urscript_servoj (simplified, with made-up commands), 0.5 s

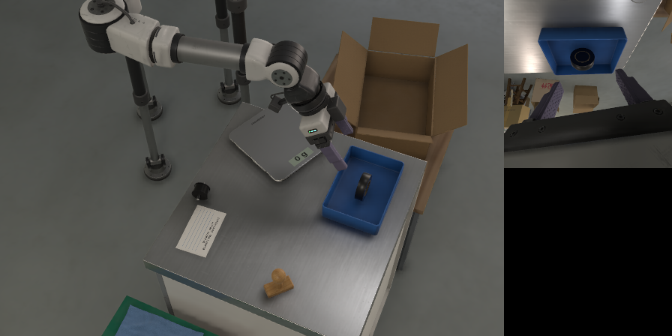R joints 34 90 -89 95 -91 60 -4, 824 224 862, 28 44 -85, -90 43 -6, 85. Torso joints 561. Camera 1574 -100 1885, -58 11 -80, 23 97 -4
servoj([0.5957, 1.5743, -1.5467, 1.6628, -1.5964, 1.0454, -0.0638])
rq_move(58)
set_torso([0.561])

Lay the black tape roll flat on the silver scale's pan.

servoj([0.5765, 1.5200, -1.6016, 1.6589, -1.7663, 0.9265, 0.2318])
